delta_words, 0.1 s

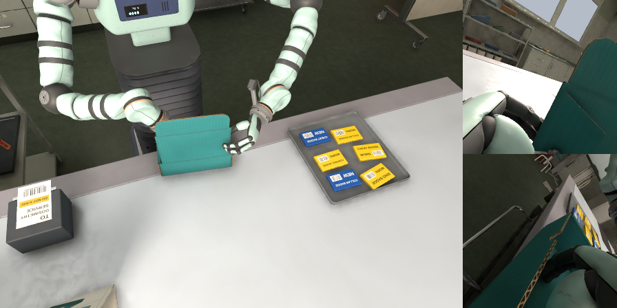R -119 746 573, 5 98 -17, 98 -2 21, 62, tips 11 3 104, 17 77 105, 3 78 105. L 7 640 508, -91 31 -27, -28 0 96, 14, tips 13 -23 104, 18 -49 105, 4 -50 105. Base. Camera 1541, 3 81 59, 100 -3 0

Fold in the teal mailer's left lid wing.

R left 1 down 7 near 1 tipaway 0 open 2t502498500i501501500m500499500 L down 1 near 2 tipaway 0 close 13t500491499i499505498m500501500 B500500500
